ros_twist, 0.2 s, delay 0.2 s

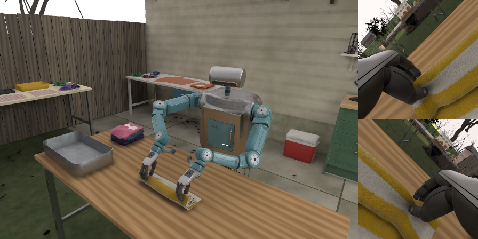R 682 -117 852, 16 1 -99, 99 4 16, 10, tips 17 37 123, 21 60 125, 4 62 125. L 683 124 851, 16 0 -99, -99 3 -16, 14, tips 16 -34 123, 21 -63 125, 4 -62 124. Base. Camera 1403 690 1576, -72 -60 -34, -64 76 2

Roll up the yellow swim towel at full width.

right_twist: {linear: {x: -0.043, y: 0.000, z: 0.009}, angular: {x: 0.02, y: -0.42, z: 0.00}}
right_gripper: {position: 0.001}
right_thumb: {thumb_x: 0.000, thumb_y: 0.000, thumb_z: 0.000}
right_index: {index_x: 0.000, index_y: 0.000, index_z: 0.000}
right_middle: {middle_x: 0.002, middle_y: -0.006, middle_z: -0.002}
left_twist: {linear: {x: -0.045, y: 0.000, z: 0.010}, angular: {x: 0.00, y: -0.41, z: 0.00}}
left_gripper: {position: 0.001}
left_thumb: {thumb_x: 0.000, thumb_y: 0.000, thumb_z: 0.000}
left_index: {index_x: 0.000, index_y: 0.000, index_z: 0.000}
left_middle: {middle_x: 0.000, middle_y: 0.000, middle_z: 0.000}
cmd_vel: {linear: {x: 0.000, y: 0.000}, angular: {z: 0.00}}
